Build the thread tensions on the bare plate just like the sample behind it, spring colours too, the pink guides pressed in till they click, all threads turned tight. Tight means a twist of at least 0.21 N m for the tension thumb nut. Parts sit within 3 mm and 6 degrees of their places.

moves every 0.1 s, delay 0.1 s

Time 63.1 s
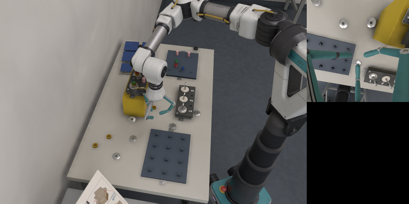C548 R499749446501600500539499592039t500474667i522513667m478513667e536650525

R445533462500489501500
R450535466500490501500
R461536473500492502500
R475530482499494502500
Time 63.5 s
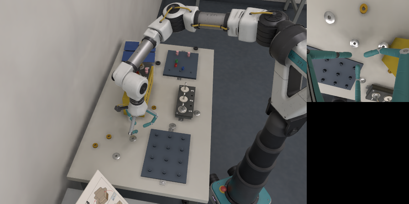C548 R485759437502600501530499595039t500474667i522513667m478513667e527657509

R488519490499497502500
hold
hold
hold
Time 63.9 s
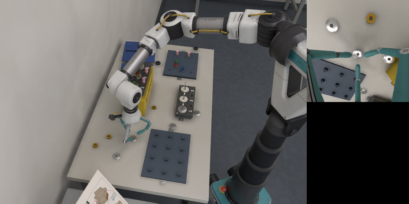C548 R481764434500600500528500596039t500474667i522513667m478513667e525660505

hold
R501505500
R501512500
R500517500
